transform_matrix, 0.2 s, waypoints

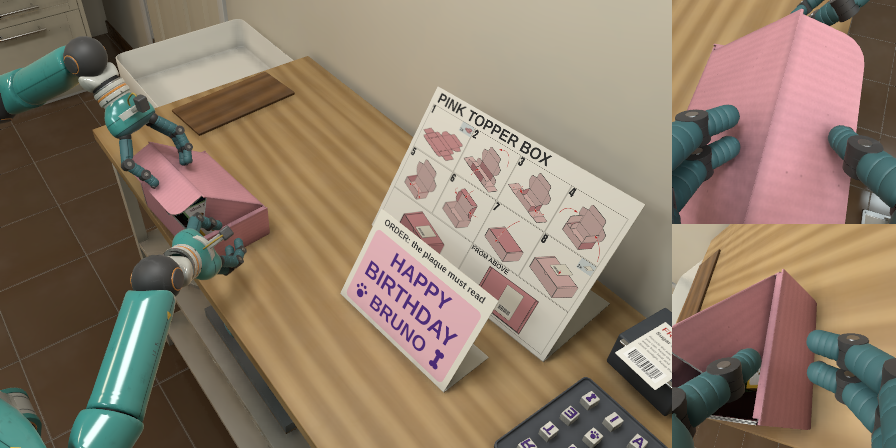R 537 -151 92, 68 55 -48, 21 -77 -60, 30, tips 0 -24 145, 12 23 146, -12 23 146. L 510 2 158, 24 -61 -75, -96 -27 -8, 58, tips 0 38 146, 12 -37 147, -12 -37 147. Base. Camera 240 -939 912, 41 60 -69, 83 -56 0
right matrix: 0.699 0.213 0.683 0.537 -0.307 -0.773 0.555 -0.151 0.646 -0.597 -0.475 0.092; gripper: 0.030; thumb: 0.000 -0.024 0.145; index: 0.012 0.023 0.146; middle: -0.012 0.023 0.146
left matrix: 0.156 -0.958 0.240 0.510 -0.739 -0.275 -0.615 0.002 0.655 -0.081 -0.751 0.158; gripper: 0.058; thumb: 0.000 0.038 0.146; index: 0.012 -0.037 0.147; middle: -0.012 -0.037 0.147
base: 0.000 0.000 0.000

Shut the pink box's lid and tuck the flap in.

right matrix: 0.831 0.104 0.547 0.549 -0.368 -0.635 0.679 -0.145 0.418 -0.765 -0.489 0.083; thumb: 0.000 -0.025 0.145; index: 0.012 0.022 0.146
left matrix: 0.156 -0.958 0.240 0.510 -0.739 -0.274 -0.615 0.002 0.655 -0.081 -0.751 0.158; thumb: 0.000 0.038 0.145; index: 0.012 -0.036 0.147; middle: -0.012 -0.036 0.147
